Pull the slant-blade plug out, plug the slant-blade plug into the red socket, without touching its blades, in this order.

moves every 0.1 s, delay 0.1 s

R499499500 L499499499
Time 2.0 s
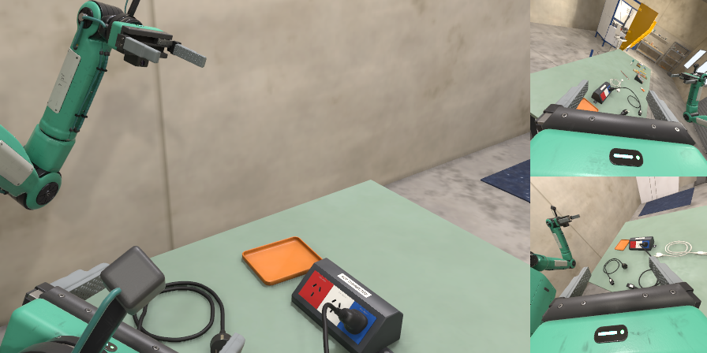C527 R481575340525532591589529465110e414631270 L464569499577516438444472422110e376641521

R501502504499501500500
R505506510496502501495
R510512519493503503500
R515517529489504505496
R519521535487505505500
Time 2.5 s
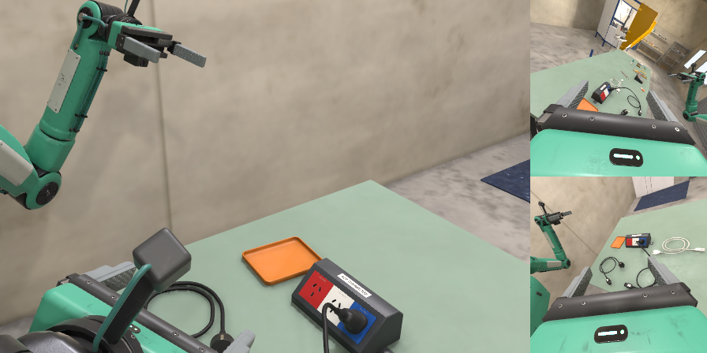C527 R485579346527540588587529460101e416629270 L464569499577516438444472422110e376641521

R521522538486506505495e529488518
R522523539486507505500e531488523
R522523540485507505495e532487527
R521523539485507506500
R521523539486506506496
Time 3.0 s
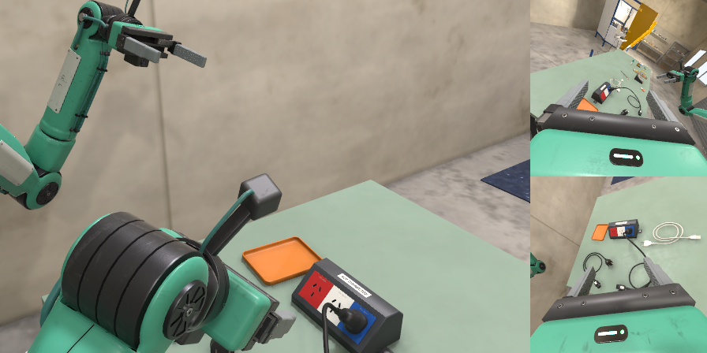C527 R497591367530564571579525444091e431623280 L464569499577516438444472422110e376641521

R521523539486506505500
R521523539486506505495
R521522538486506505500
R521522538486506505495
R521522539487506504500e522484547
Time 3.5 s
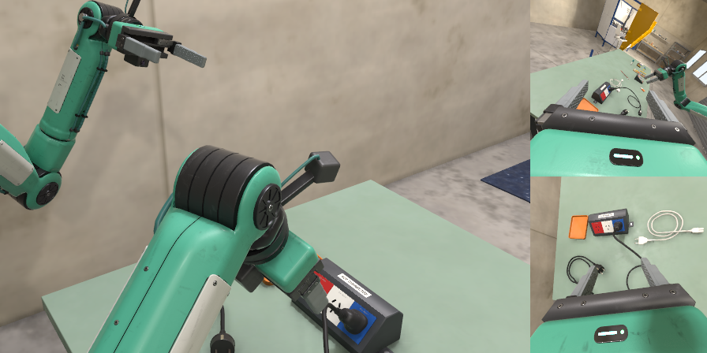C527 R509604388528583549570517430077e447614298 L464569500577516438444472422110e376641521

R521521538488506504496e518486548
R520522537488506504500
R520523536489505504495
R519526533490504503500
R518529531491504503500
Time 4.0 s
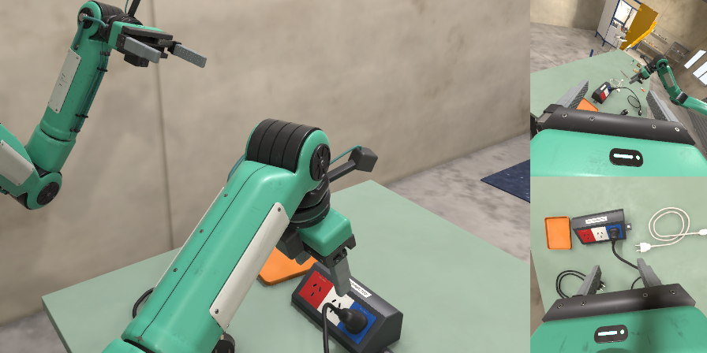C527 R521617409524593527562506422068e457605323 L464569500577516438444472422110e376641521

R516532527493504503500
R514533521495503502500
R510529514496501501500
R506520507
R502511502
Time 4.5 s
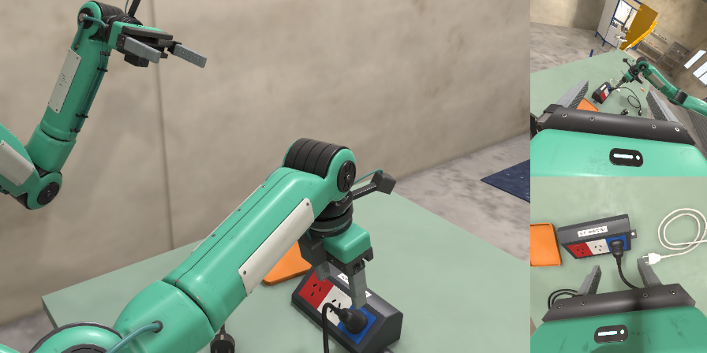C527 R529633421521597514558500418068e458600342 L464569500577516438444472422110e376641521

R500506500
R499502500
hold
R499499500
hold
hold
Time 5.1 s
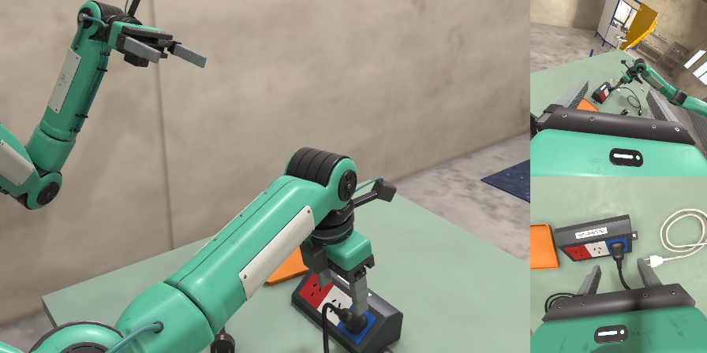C527 R529636421521597515558500418068e458601343 L464569500577516438444472422110e376641521

hold
hold
R498498498
hold
R498498498
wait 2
R500504500500501500495
R500510502500501500490
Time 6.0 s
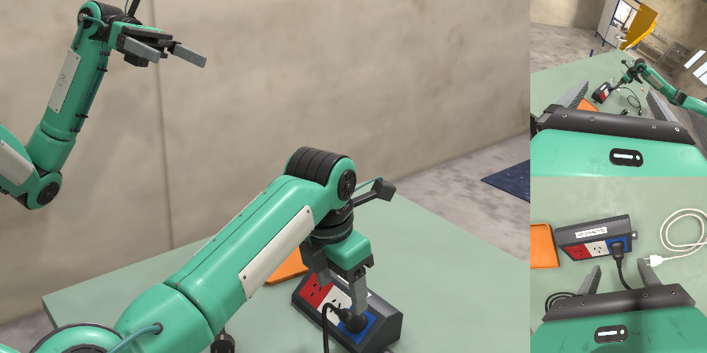C527 R529635421521597515558500418068e458601343 L464569500577516438444472422110e376641521

R501517503
R502520503500500500495
R503520503
R503518502500500500494
R502514501e496505510
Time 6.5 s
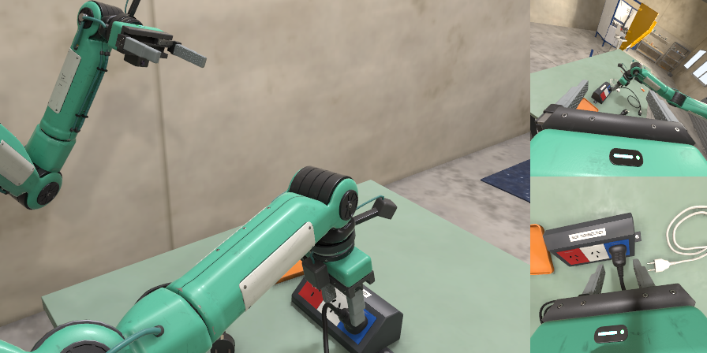C527 R531645423521597515557500418047e456603347 L464569500577516438444472422110e376641521

R501510501
R500505500
hold
hold
R499499499500500500460
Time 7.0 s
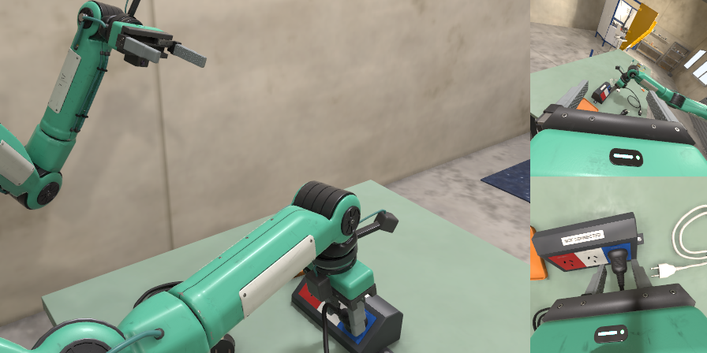C527 R532649423521597515557500418047e455605348 L464569500577516438444472422110e376641521

R499499499500500500460
R498499499500500500460
R498499500500500500472
hold
hold
hold
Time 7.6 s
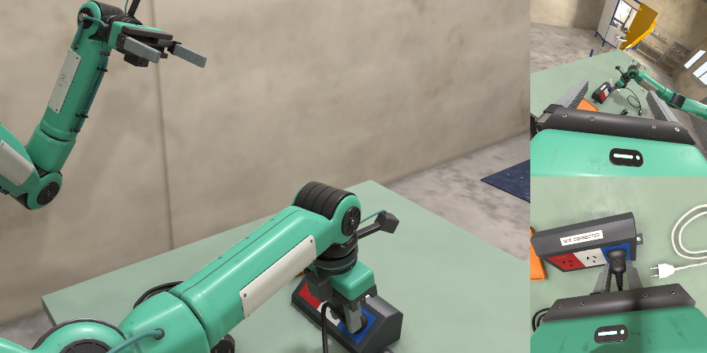C527 R532650423521597514557500418027e455604348 L464569499577516438444472422110e376641521

hold
R498497499
R498495497
R497493497
R496491497
R495490497
R494489496
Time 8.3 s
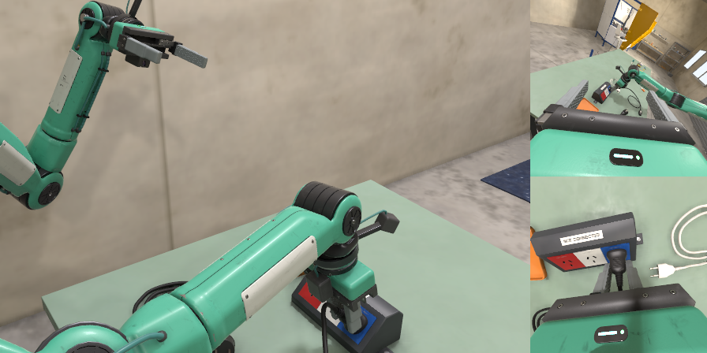C527 R532649423521597514557500418027e455605348 L464569500577516438444471422110e376641521

R494488496
R494488496 L496498499
R493488495
R493488495
R495491495
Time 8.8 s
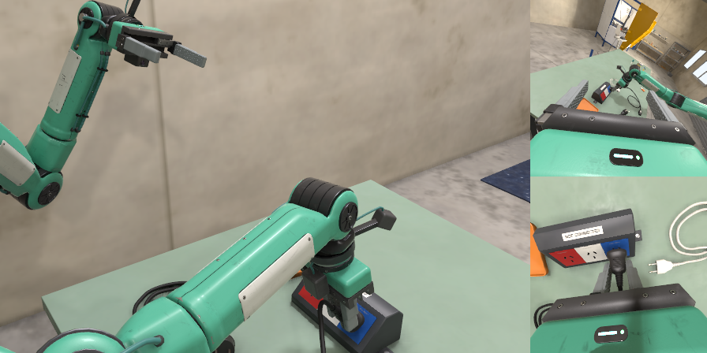C527 R530647422520597514557500418027e455605346 L464569500577516438444472422110e376641521

R495494495 L500500499
R494496495
R494495496
R496495497
L498498499
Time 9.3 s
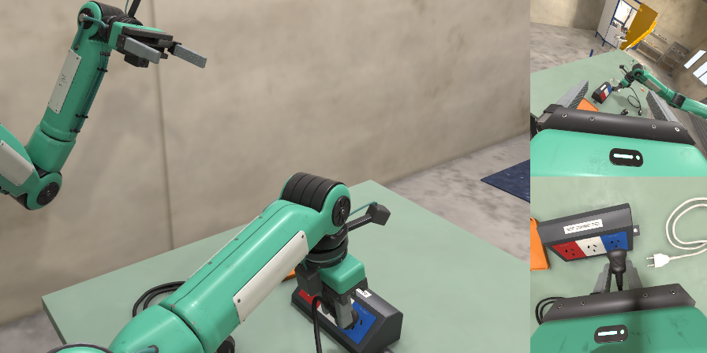C527 R528644420521597514557500418027e456606342 L464569500577516438444472422110e376641521

hold
hold
hold
R494497504
R489496509
R483496517
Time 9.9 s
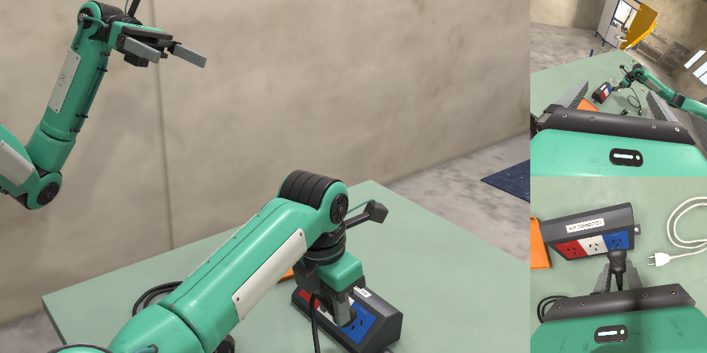C527 R526643421521597514557500418027e456606342 L464569500577516438444472422110e376641521

R479497524
R477498529
R479499529
R484501524
R488502519
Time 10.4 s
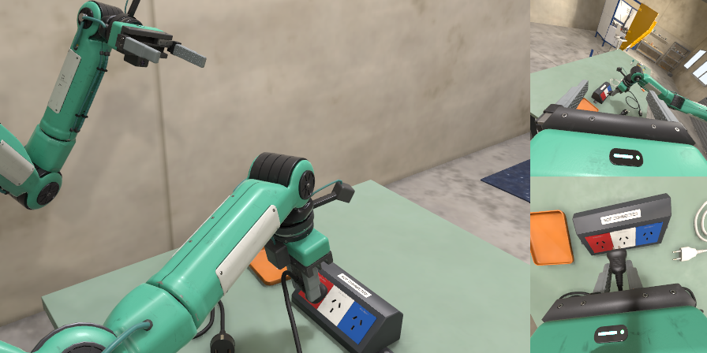C527 R516643435521597514557500418027e454607349 L464569500577516438444472422110e376641521

R493502514e498495510
R496501509e500493506
R498500504e500495503
R498500501e500498502
hold
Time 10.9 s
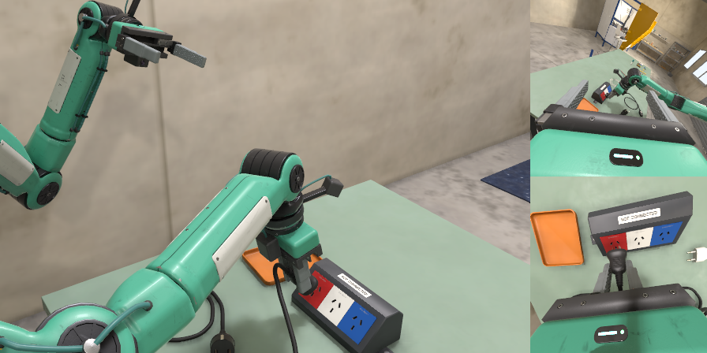C527 R514645441521597514557500418027e454605354 L464569500577516438444472422110e376641521

hold
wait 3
R500499500
R501500501501500499500
R502501502
R502502501
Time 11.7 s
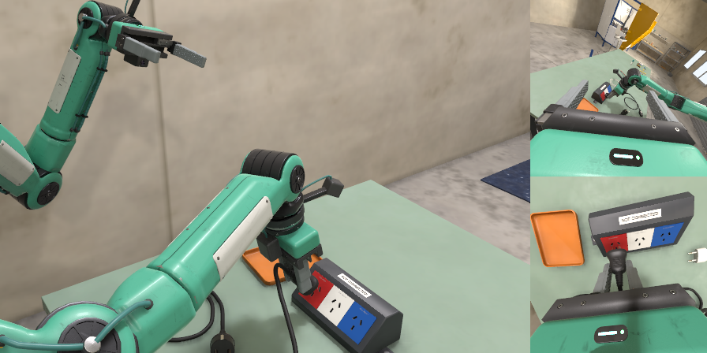C527 R515645441521597515557500418027e454605354 L464569500577516438444472422110e376641521

R502502502
R502503501
R502503501
R502503501
R503503501
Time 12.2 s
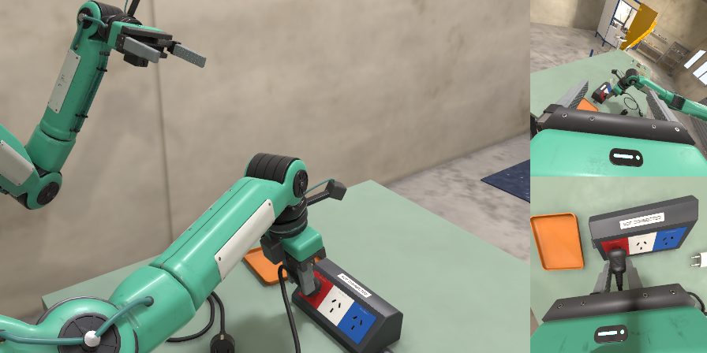C527 R516647442521597515557500418027e453605356 L464569500577516438444472422110e376641521

R503503501
R504504501
R504505501
R504506501
R504507501
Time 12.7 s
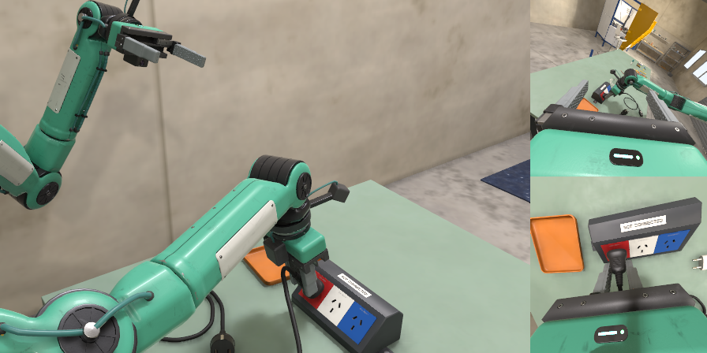C527 R517648443521597515557500418027e453604358 L464569500577516438444472422110e376641521

R505509501
R506510501
R507511501
R507512502
R506511501
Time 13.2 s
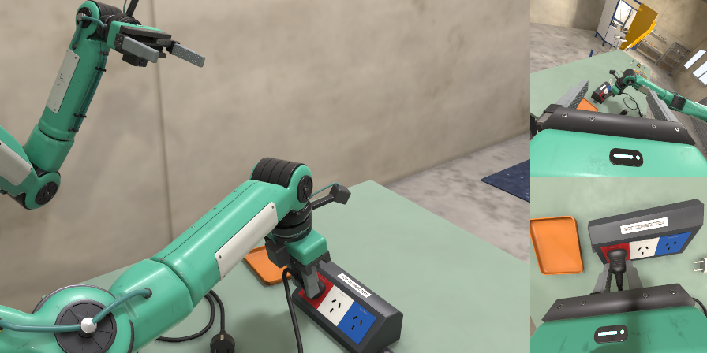C527 R518649444521597516558501418027e453603359 L463569499577516438444472422110e376641521

R507511501
hold
hold
R504506500
R501501499
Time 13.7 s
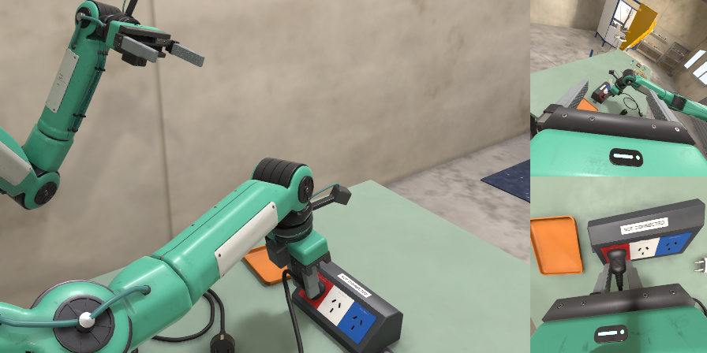C527 R518650444521597515558500418027e452603360 L463569499577516438444472422110e376641521

R499498499
R497495499
R497495499
hold
hold
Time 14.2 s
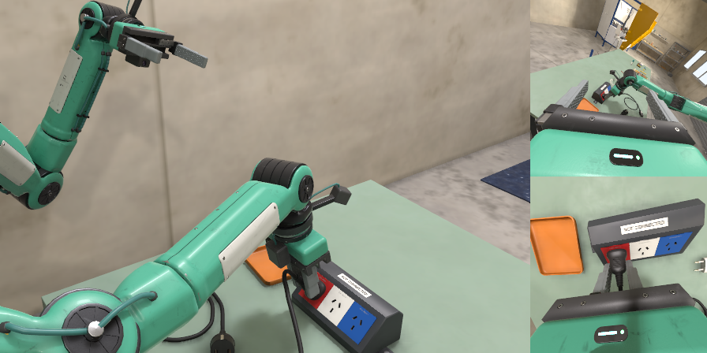C527 R518650444521597515557500418027e453604358 L464569500577516438444471422110e376641522

hold
R498496499500500499540 L498499499
R499497499500500500540
R499498499500500500531
R499499499
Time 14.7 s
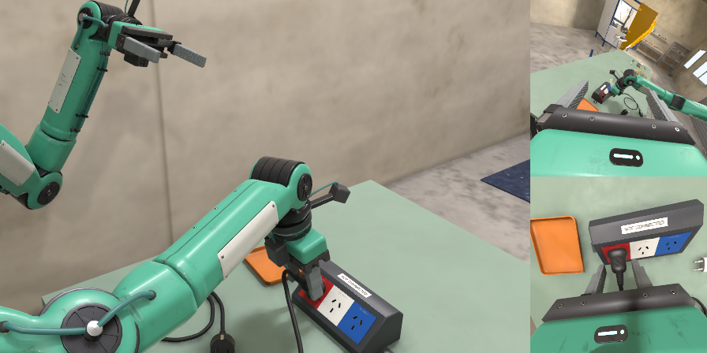C527 R517649444521597515557500418059e453604358 L464569500577516438444472422110e376641521

R498493498 L500499499
R496484496
R494472494
R492464493
R491458494
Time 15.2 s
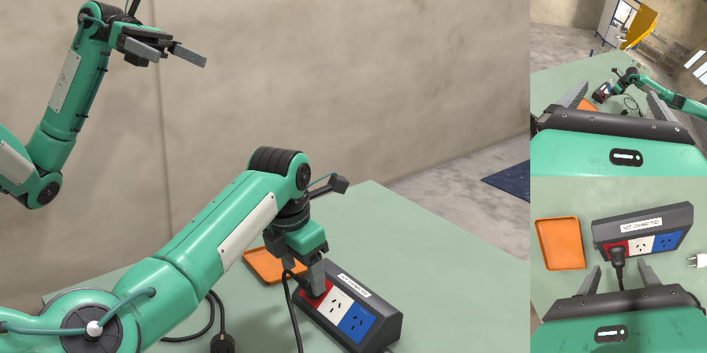C527 R516643442521597515557500418068e454602356 L464569500577516438444472422110e376641521

R491456494e505487497
R492456494
R493460495e507479497
R494468496e508476495
R496479497e506481498
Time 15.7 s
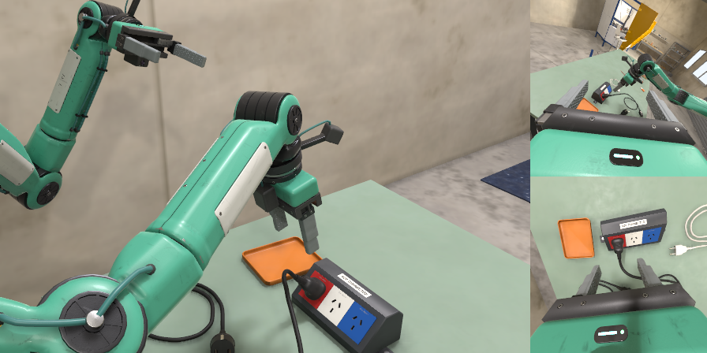C527 R512621440521597515558500418068e458594352 L464569500577516438444472422110e376641521

R498489498
hold
hold
hold
hold
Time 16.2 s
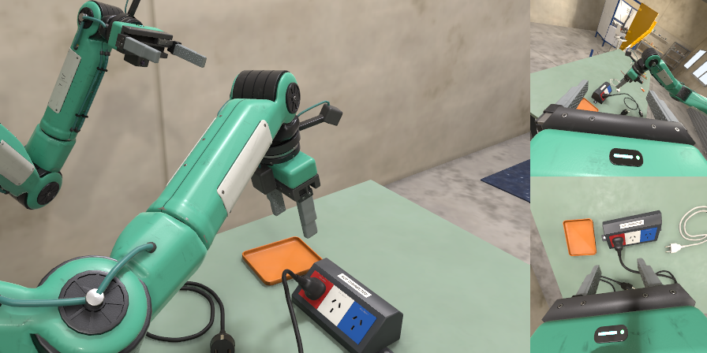C527 R512615439521597515557500418068e460589351 L464569500577516438444472422110e376641521

hold
hold
hold
hold
hold
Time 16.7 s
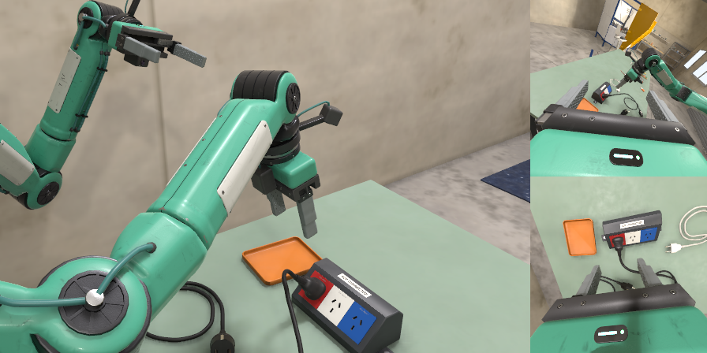C527 R512615439521597515557500418068e460589351 L464569500577516438444472422110e376641521

done
